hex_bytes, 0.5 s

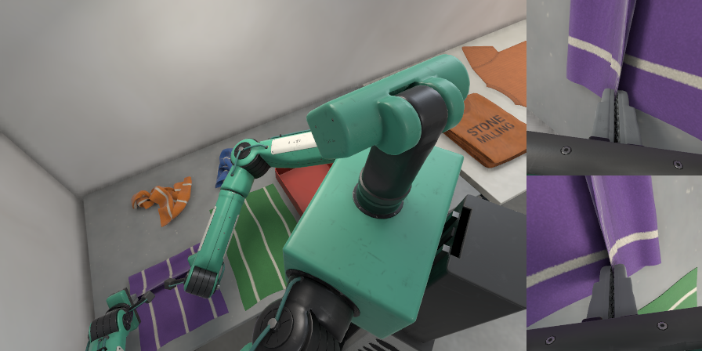R -285 929 329, -26 81 52, -34 -58 74, 2. L -497 929 221, -24 82 52, 34 57 -74, 2. Base. Camera 957, -7 80 59, 100 9 0

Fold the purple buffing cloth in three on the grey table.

7F98027F3800800800CBC80780C7F47F97F180DCBF800800800
